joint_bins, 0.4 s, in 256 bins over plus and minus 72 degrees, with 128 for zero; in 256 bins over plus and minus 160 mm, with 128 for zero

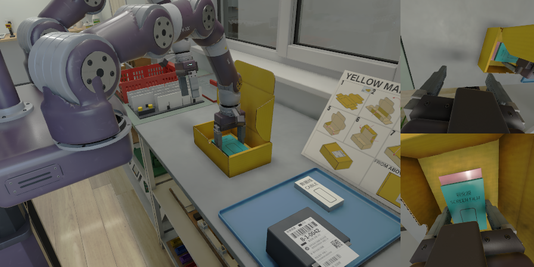R joints -23 79 -3 72 0 33 -60, 514 8 815, -1 0 -100, 99 -12 -1, 79. L joints 13 54 1 93 21 39 -36, 501 236 942, -2 -24 -97, -11 -96 24, 94. Torso joints 791. Base. Camera -6 -657 1323, 45 75 -48, 84 -55 -6

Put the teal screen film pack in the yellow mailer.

128 129 128 127 127 128 129 250 128 128 128 128 128 128 128 255 128 128 128 128
